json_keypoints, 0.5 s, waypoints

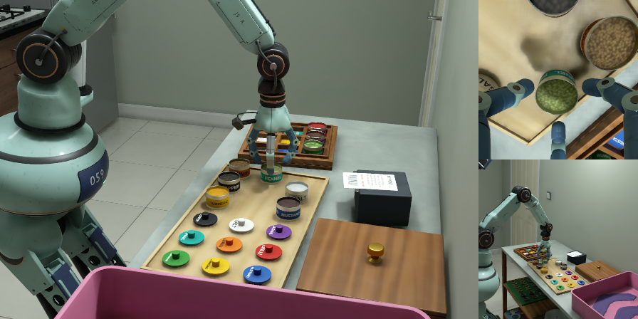R 481 98 859, 1 0 -100, -17 99 0, 61, tips 0 -39 146, 33 19 146, -33 20 146. Base. Camera 764 -1198 1484, -25 87 -42, 96 27 0
{"arm": {"points": [480.2, 97.6, 978.9, 488.1, 57.4, 859.0, 474.3, 137.6, 858.8], "thumb": [0.0, -38.7, 146.4], "index": [33.4, 19.2, 146.5], "middle": [-33.4, 19.7, 146.3]}, "base": [0.0, 0.0, 0.000]}

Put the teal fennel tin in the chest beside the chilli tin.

{"arm": {"points": [480.2, 97.4, 965.3, 485.8, 71.3, 845.3, 476.9, 123.5, 845.2], "thumb": [0.0, -29.1, 145.9], "index": [24.5, 14.3, 146.0], "middle": [-25.0, 14.3, 145.9]}}
